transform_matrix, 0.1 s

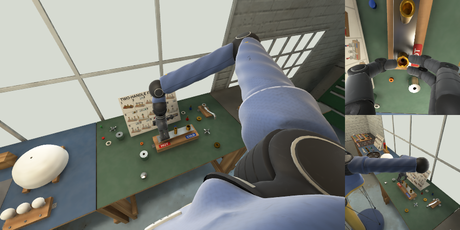R 601 -296 97, 0 1 -100, -98 21 0, 22, tips 0 -23 159, 15 22 160, -15 22 160. Base. Camera 124 -54 827, 58 -40 -71, -57 -82 0
matrix: -0.212 -0.977 0.004 0.601 -0.977 0.212 0.006 -0.296 -0.007 -0.003 -1.000 0.097; gripper: 0.022; thumb: 0.000 -0.023 0.159; index: 0.015 0.022 0.160; middle: -0.015 0.022 0.160
base: 0.000 0.000 0.000

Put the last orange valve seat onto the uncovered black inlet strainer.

matrix: -0.203 -0.979 0.004 0.603 -0.979 0.203 0.007 -0.292 -0.007 -0.002 -1.000 0.111; gripper: 0.028; thumb: 0.000 -0.026 0.159; index: 0.015 0.025 0.160; middle: -0.015 0.024 0.160
